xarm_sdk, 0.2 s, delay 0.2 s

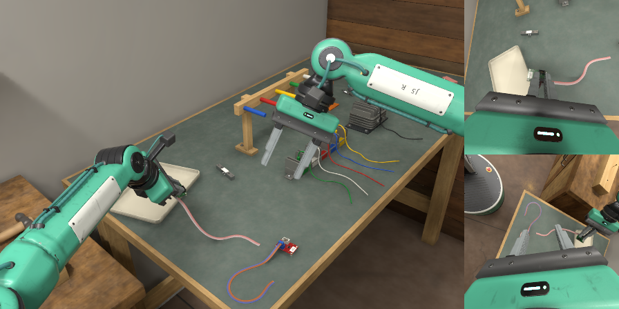R 520 290 254, -30 42 -86, 11 91 41, 56. L 632 531 120, 62 -30 -73, -72 -59 -37, 11. Camera -129 313 698, 84 9 -54, 7 -100 -7
right.set_servo_cartesian([519.5, 290.3, 253.7, 154.4, -18.5, -178.3])
right.set_gripper_position(431)
left.set_servo_cartesian([632.1, 531.1, 120.4, -153.1, -35.5, -67.3])
left.set_gripper_position(83)

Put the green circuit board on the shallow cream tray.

right.set_servo_cartesian([519.8, 290.0, 253.6, 154.4, -18.5, -178.3])
left.set_servo_cartesian([697.3, 592.7, 86.8, -170.8, -40.2, -32.1])
left.set_gripper_position(0)
